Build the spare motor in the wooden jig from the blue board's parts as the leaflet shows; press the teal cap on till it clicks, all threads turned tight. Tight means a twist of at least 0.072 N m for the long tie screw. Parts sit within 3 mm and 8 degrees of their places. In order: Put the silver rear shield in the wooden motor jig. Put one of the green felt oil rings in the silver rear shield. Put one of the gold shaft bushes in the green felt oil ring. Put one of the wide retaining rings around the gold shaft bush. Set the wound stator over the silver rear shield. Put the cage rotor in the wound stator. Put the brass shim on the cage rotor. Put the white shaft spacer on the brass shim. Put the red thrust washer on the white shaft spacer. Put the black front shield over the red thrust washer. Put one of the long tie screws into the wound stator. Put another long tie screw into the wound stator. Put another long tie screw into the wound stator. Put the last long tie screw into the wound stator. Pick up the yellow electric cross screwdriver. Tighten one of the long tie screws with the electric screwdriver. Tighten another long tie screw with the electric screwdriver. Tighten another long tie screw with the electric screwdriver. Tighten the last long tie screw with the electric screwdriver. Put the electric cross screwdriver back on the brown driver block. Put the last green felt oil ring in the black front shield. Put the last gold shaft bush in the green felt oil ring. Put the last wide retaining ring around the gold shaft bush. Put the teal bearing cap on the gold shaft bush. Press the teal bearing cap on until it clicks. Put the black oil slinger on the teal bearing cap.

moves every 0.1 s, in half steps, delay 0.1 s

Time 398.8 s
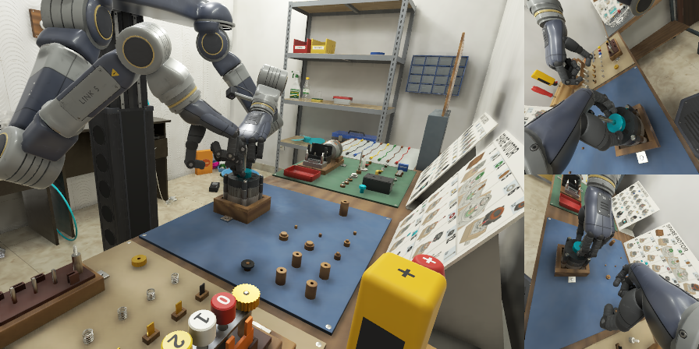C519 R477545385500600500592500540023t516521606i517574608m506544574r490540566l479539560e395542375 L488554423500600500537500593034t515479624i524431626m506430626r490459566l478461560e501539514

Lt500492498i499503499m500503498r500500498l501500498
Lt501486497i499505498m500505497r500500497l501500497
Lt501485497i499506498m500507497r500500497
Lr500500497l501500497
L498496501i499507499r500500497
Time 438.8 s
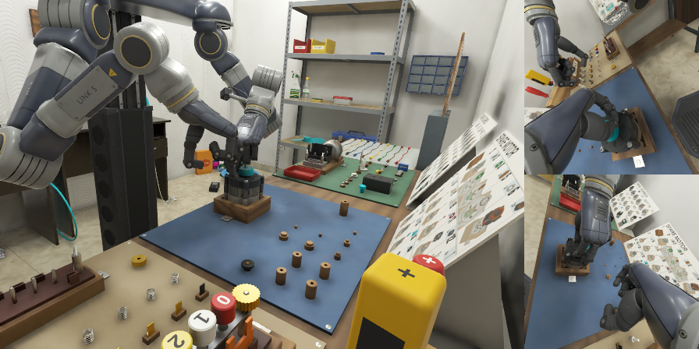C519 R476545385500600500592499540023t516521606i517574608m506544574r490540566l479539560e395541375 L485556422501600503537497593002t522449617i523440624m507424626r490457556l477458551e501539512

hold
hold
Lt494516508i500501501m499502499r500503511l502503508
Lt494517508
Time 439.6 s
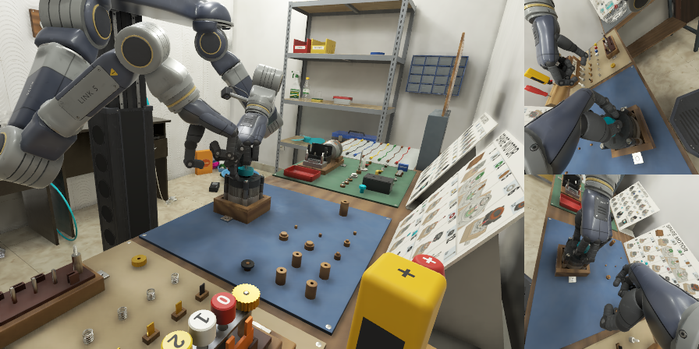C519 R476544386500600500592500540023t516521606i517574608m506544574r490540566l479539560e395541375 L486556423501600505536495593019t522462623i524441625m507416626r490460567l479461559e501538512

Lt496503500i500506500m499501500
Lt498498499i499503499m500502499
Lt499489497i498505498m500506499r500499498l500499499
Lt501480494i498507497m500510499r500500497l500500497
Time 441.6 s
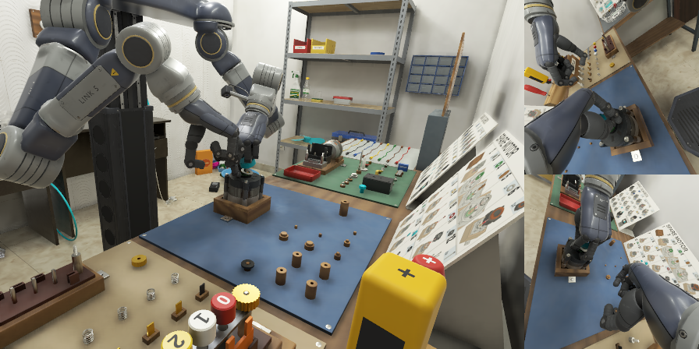C519 R477545385500600500592500540023t516521606i517574608m506544574r490540566l479539560e395541375 L486555424501600506536494593000t517446618i526454624m506428623r490457556l478458550e502538512

hold
Lt496494496
L506500498t496495496i499503499l500500501
L506494498t494505499i501496501m500497501r500501501l501501502
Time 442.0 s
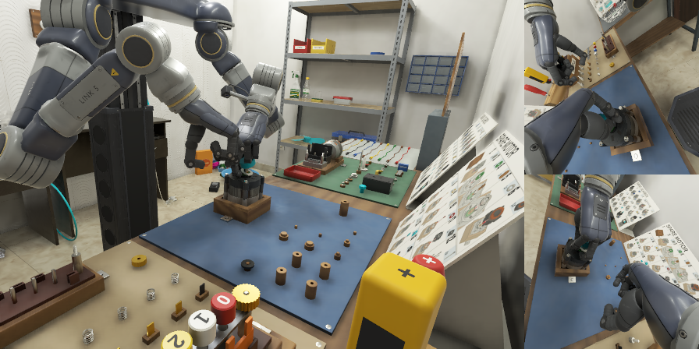C519 R477545386500600500592500540023t516521606i517574608m506544574r490540566l479539560e395541375 L486555424501600506536494593000t517446617i526453625m506429623r489457556l478458550e502538512

L506488498t493528503i504478504m500490501r501503504l502503504
L505484497t492542503i505463504m500485502r501502508l501502505
L504482499t493540502i501467503m500488501r501501505l501502507
L501488502t498528500i498481500
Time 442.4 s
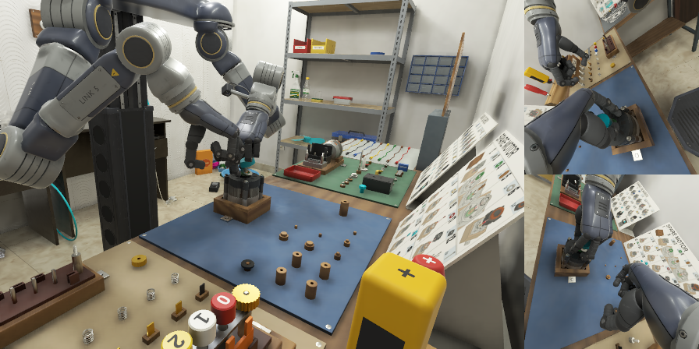C519 R477545385500600500592500540023t516521606i517574608m506544574r490540566l479539560e395541375 L487554424501600506536494593031t513471621i531431629m506420625r490459561l479460554e503537511

L497492502t501511501i498493499r500500502l500500502
Lt502502502i496498498l500500501
Lr500500502
Lt502498501
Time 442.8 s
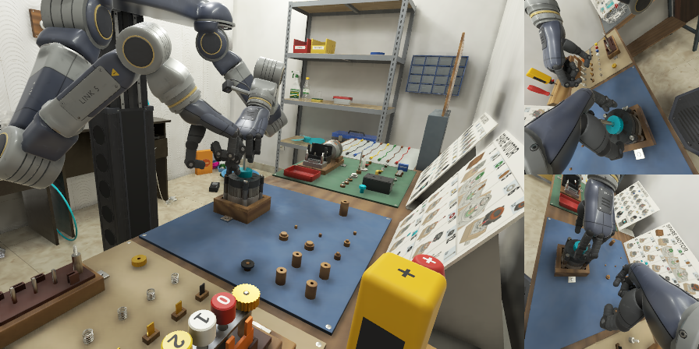C519 R477545385500600500592500540023t516521606i517574608m506544574r490540566l479539560e395541375 L487552424502600506536494593067t512496622i528414629m506413625r490459565l479461559e504536510

Li499499499
Lt501499501i499500499
hold
Lt501500501i499500499
Li499500499
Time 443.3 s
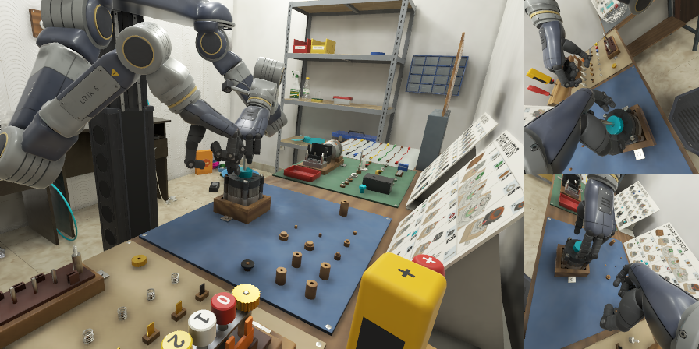C519 R477545385500600500592500540023t516521606i517574608m506544574r490540566l479539560e395541375 L487552423502600506536494593065t514494624i524413626m506413625r490459566l479461560e504536510

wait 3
L501498502497498499500t501507500i500493500m500492500
L501500502496496501500i500492500
L501500502496496501500
L501500502496496501500m500498500
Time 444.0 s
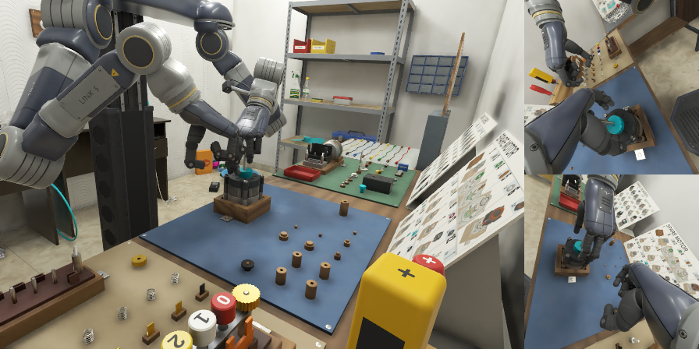C519 R477545385500600500592500540023t516521606i517574608m506544574r490540566l479539560e395541375 L487552423501600504535495594077t515499624i524407625m506407625r490459566l479461560e503537511

L501500502494496502500t500501500
L499500503494496502500
L499500503
hold
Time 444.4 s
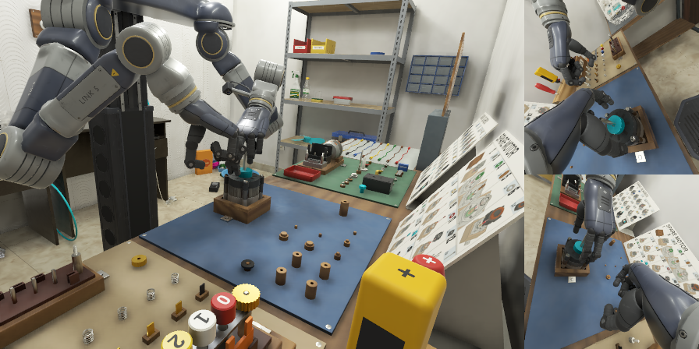C519 R477545385500600500592500540023t516521606i517574608m506544574r490540566l479539560e395541375 L487552423500600500532499595081t515501624i524405625m506405625r490459566l479461560e500539513

hold
hold
hold
Lt500502500i500498500m500498500
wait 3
L498506501
L498520501
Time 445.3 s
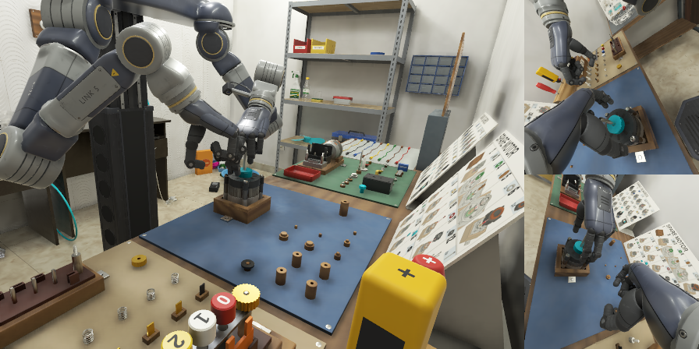C519 R477545385500600500592500540023t516521606i517574608m506544574r490540566l479539560e395541375 L488552423500600500532500595084t515503624i524403625m506404625r490459566l479461560e500539513

L498528501
L499528503
L499520503500498500500
L498508501500492500500
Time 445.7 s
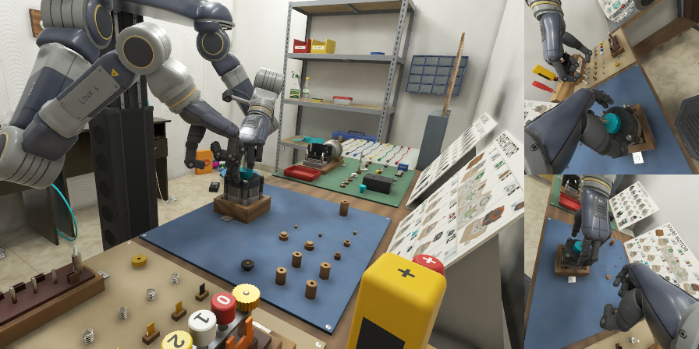C519 R477545385500600500592500540023t516521606i517574608m506544574r490540566l479539560e395541375 L488557423500600500532500595084t515503624i524403625m506404625r490459566l479461560e497542515

L498502501499488498500
L498500501499488498500
L498498501500490500500
L498498501500492500500
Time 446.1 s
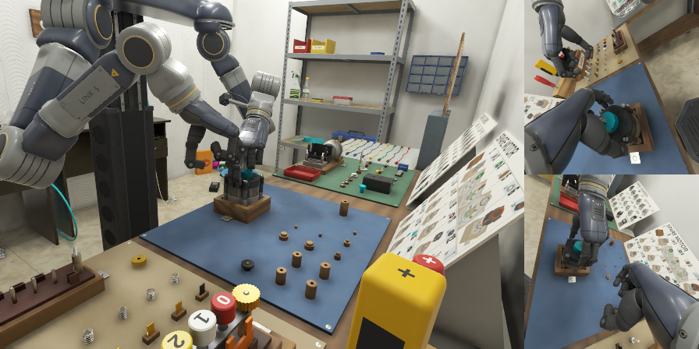C519 R477545385500600500592500540023t516521606i517574608m506544574r490540566l479539560e395541375 L488559423501600500525500597084t515503624i524403625m506404625r490459566l479461560e494543516

L498498501500492500500
L498500501500492500500
L498500501500494500500
L498498501500494500500
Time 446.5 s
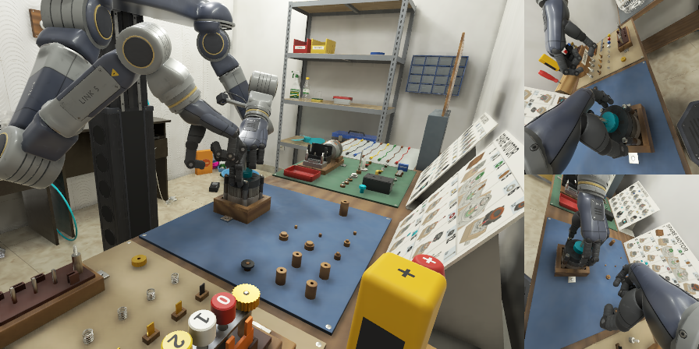C519 R477545385500600500592500540023t516521606i517574608m506544574r490540566l479539560e395541375 L487559423500600500519500598085t515503624i524403625m506404625r490459566l479461560e493544516

hold
hold
L499500503
hold
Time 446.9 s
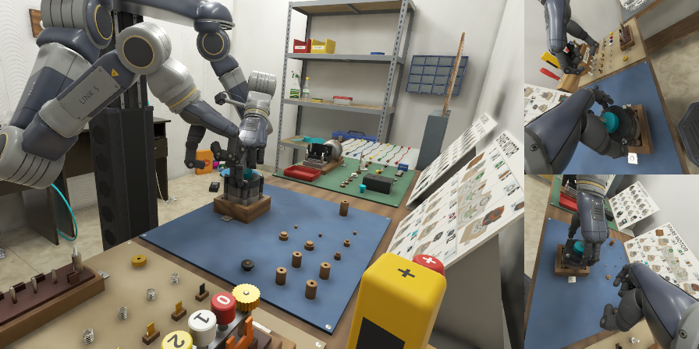C519 R477545385500600500592500540023t516521606i517574608m506544574r490540566l479539560e395541375 L487558423500600500516500599085t515504624i524403625m506404625r490459566l479461560e492544515

hold
hold
hold
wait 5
L498500501500496500500
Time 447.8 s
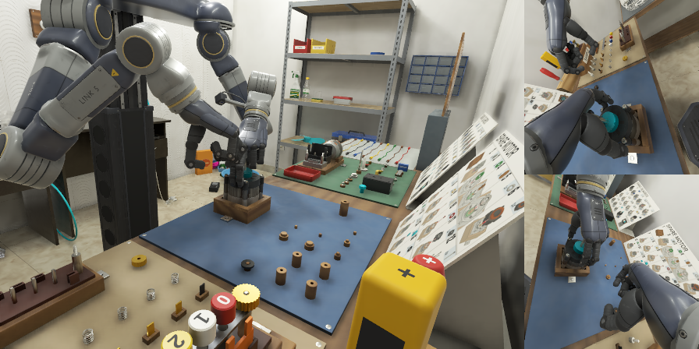C519 R477545385500600500592500540023t516521606i517574608m506544574r490540566l479539560e395541375 L488558423500600501516499599085t515503624i524403625m506403625r490459566l479461560e492544516

L498500501500494500500
L498498501500494500500
L498498501499494498500
L498500501499492498500
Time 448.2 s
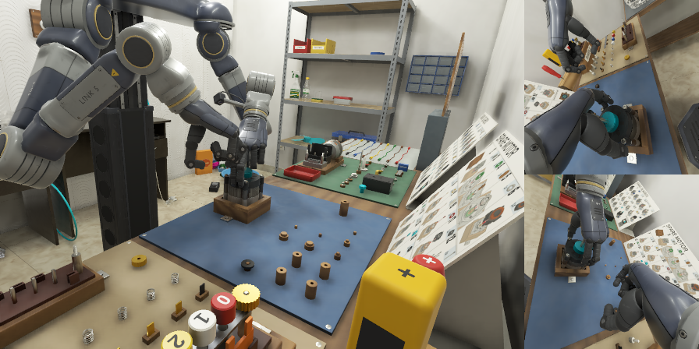C519 R477545385500600500592500540023t516521606i517574608m506544574r490540566l479539560e395541375 L487558423500600501513499599086t515504624i524403625m507403625r490459566l479461560e492545515

L498500501500494500500e501498502
L500498500500496500500
L501498502
hold
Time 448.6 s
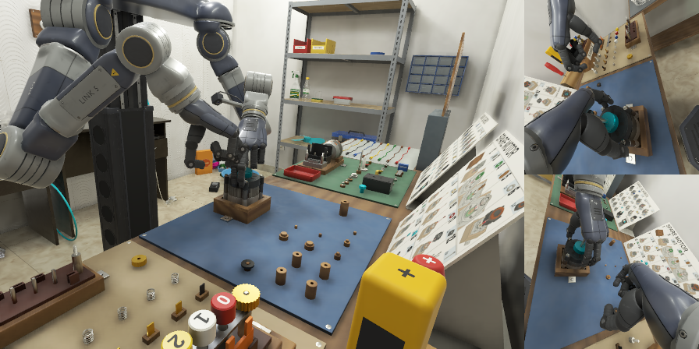C519 R477545385500600500592500540023t516521606i517574608m506544574r490540566l479539560e395541375 L487558423500600500509500600087t516505624i524403625m507403625r490459566l479461560e491545516

hold
hold
hold
hold
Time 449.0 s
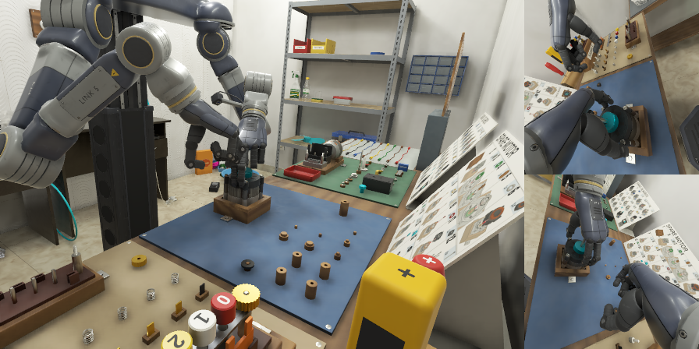C519 R477545385500600500592500540023t516521606i517574608m506544574r490540566l479539560e395541375 L487558423500600500509500600087t516505624i524403625m507403625r490459566l479461560e491545516

L501500502
hold
L501500502
hold
hold
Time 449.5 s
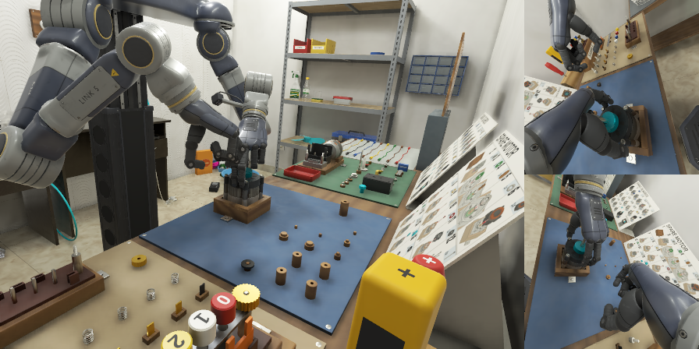C519 R477545385500600500592500540023t516521606i517574608m506544574r490540566l479539560e395541375 L488559423500600500509500600087t515505624i524403625m507402625r490459566l479461560e491545516

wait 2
Lt500494500i500504500m499505500
hold
Lt499495501i500501500m499502500
Lt499490501i500503500m499504500r500500499l500500499
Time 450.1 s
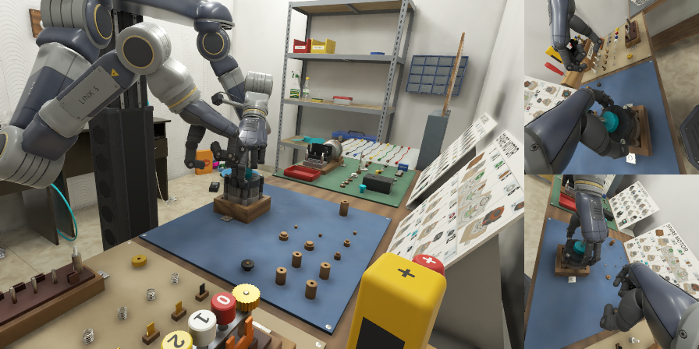C519 R477545385500600500592500540023t516521606i517574608m506544574r490540566l479539560e395541375 L487559423500600500509500600082t516503624i524407625m507405625r490459566l479461560e491545516

Lt500486501i499506501m499506500r500500497l501500497
Lt501486501m499506500
Lt502493500m499505500r500500497l501499497
Li500503500r499500497l501499497
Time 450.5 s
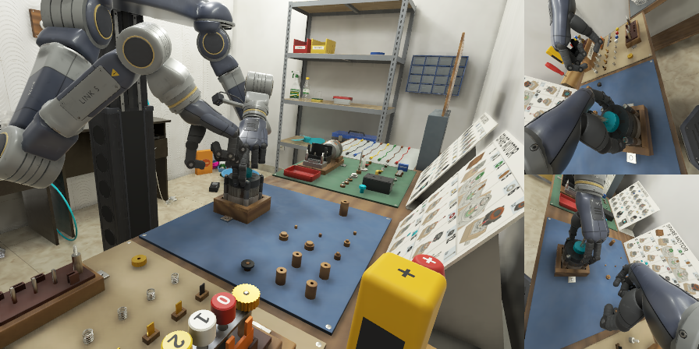C519 R477545385500600500592500540023t516521606i517574608m506544574r490540566l479539560e395541375 L488558423501600500509500600067t515492625i523410626m507410625r491459564l479461557e491545516

Lt500498500m500501500
Lt500499500r500499497l500499498
Lt500499500r500499499l500499500
Lt500503500i501499500m500499500r500500501l500500501
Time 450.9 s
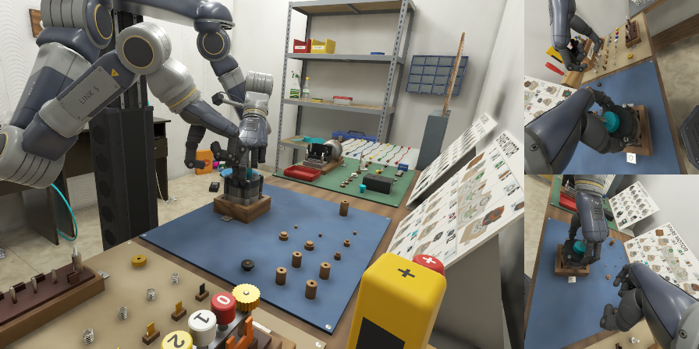C519 R477545385500600500592500540023t516521606i517574608m506544574r490540566l479539560e395541375 L488558423500600500509500600067t515493625i523410626m506410625r490459560l479460554e491545516

Lt500503500m500498500r500500502l500501502
Lt500499500i500502500m500501500r500500502l500501502
Lt500502500i500499500m500499500r500500502
Ll501500502
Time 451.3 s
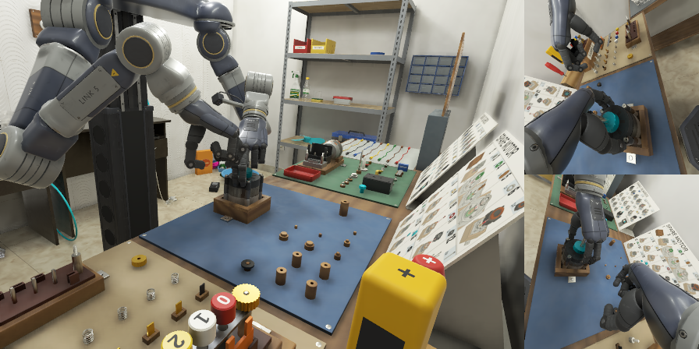C519 R477545385500600500592500540023t516521606i517574608m506544574r490540566l479539560e395541375 L488559423500600500509500600070t515495625i523410626m506409625r490459562l478461556e491545516

Lt500503500r500500502
L499500503500500500500
L499500503500504500500t501500500m500501500
L499500503500506500500t500497500i500502500m500503500r500500499
L498498501500504500500t500495500r500500498l500500498
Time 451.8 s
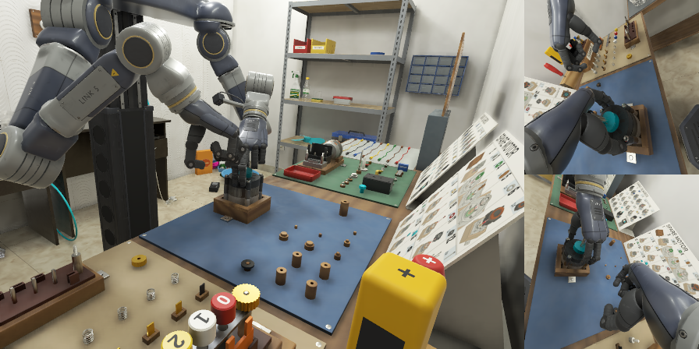C519 R477545385500600500592500540023t516521606i517574608m506544574r490540566l479539560e395541375 L488559423500600500511500599074t515497625i524408626m506408625r490459564l479461558e491545516

L497498502500504500500t500496500r500500497
L497500502500506500500t500499500i500501500m500501500l500500498
L499500503500506500500t500498500i500503500m500503500
L499500503500506500500m500502500
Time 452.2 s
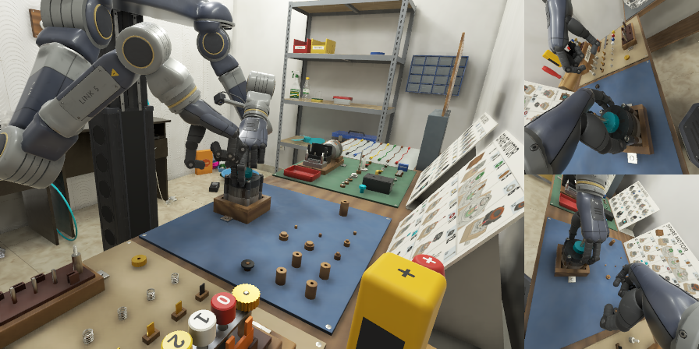C519 R477545385500600500592500540023t516521606i517574608m506544574r490540566l479539560e395541375 L488558423500600500514500599070t515494625i524410626m506409625r490459561l478461556e492544516

Lt500499500i500502500r500500501l501500501
L499500503500502500500t499502500i500498500m501499500
Lt499503500r500500502
Ll500500501
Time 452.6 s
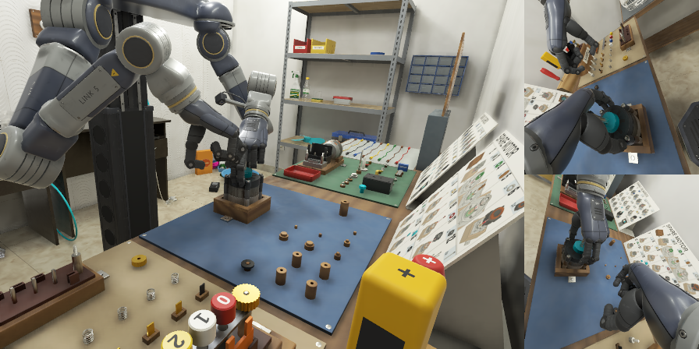C519 R477545385500600500592500540023t516521606i517574608m506544574r490540566l479539560e395541375 L488558423501600500516499599072t516495625i523409626m506408625r491459562l479461556e493544516

Ll500500501
Lr499500501l500500501
Lt499499500
Lt499498500i500501500m500502500
Lr500500499l500500499
hold
Lt500495500i500504500m500504500
L499502503t500490500i500506500m500506500r500500499
Lt499500500i501500500m500501500r500500503l501500503
